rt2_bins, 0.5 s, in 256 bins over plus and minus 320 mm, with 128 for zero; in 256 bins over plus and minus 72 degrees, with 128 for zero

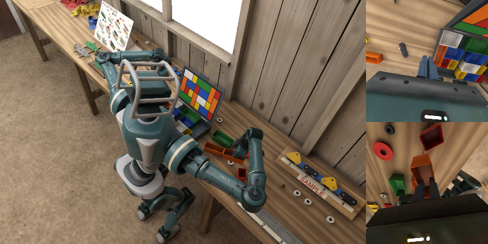R 315 -301 129, -13 26 -96, -90 -43 0, 13. L 348 319 178, 0 0 -100, -1 -100 0, 3. Base. Camera -382 -656 1274, 44 46 -77, 73 -68 1

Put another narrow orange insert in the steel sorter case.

0 126 181 128 128 128 190 217 128 128 128 128 128 128 240 128 128 128
